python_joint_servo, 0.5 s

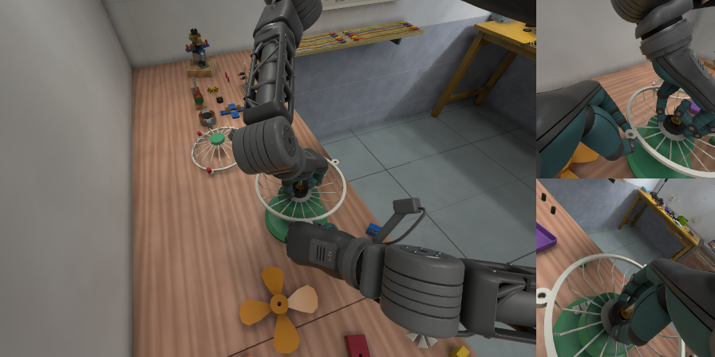R joints 59 5 -89 68 88 -104 -134, 393 0 129, 0 -1 -100, -94 -34 0, 34, tips 14 21 124, 24 70 126, 6 70 126, -10 43 56. L joints 2 35 -24 105 71 -53 2, 425 103 146, -29 -57 -77, -89 45 0, 4, tips 16 -32 124, 16 -59 126, 7 -44 63, -10 -43 56. Torso joints 484. Base. Camera 568 296 560, -21 -61 -76, -94 34 -1
right.servo_j([1.035, 0.095, -1.545, 1.193, 1.536, -1.821, -2.334])
right.gripper.move(0.034)
right.move_thumb(0.014, 0.021, 0.124)
right.move_index(0.024, 0.070, 0.126)
right.move_middle(0.006, 0.070, 0.126)
right.move_ring(-0.010, 0.043, 0.056)
left.servo_j([0.031, 0.612, -0.421, 1.838, 1.243, -0.923, 0.035])
left.gripper.move(0.004)
left.move_thumb(0.016, -0.032, 0.124)
left.move_index(0.016, -0.059, 0.126)
left.move_middle(0.007, -0.044, 0.063)
left.move_ring(-0.010, -0.043, 0.056)
torso.move(0.484)
base.move(0.000, 0.000, 0.000)

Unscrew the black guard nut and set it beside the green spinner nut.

right.servo_j([0.934, 0.273, -1.380, 1.335, 1.608, -1.572, -1.792])
right.gripper.move(0.046)
right.move_thumb(0.015, 0.017, 0.124)
right.move_index(0.024, 0.078, 0.126)
right.move_middle(0.006, 0.077, 0.126)
right.move_ring(-0.010, 0.042, 0.061)
left.servo_j([0.031, 0.611, -0.422, 1.836, 1.242, -0.923, 0.036])
left.gripper.move(0.000)
left.move_thumb(0.017, -0.040, 0.121)
left.move_index(0.017, -0.051, 0.123)
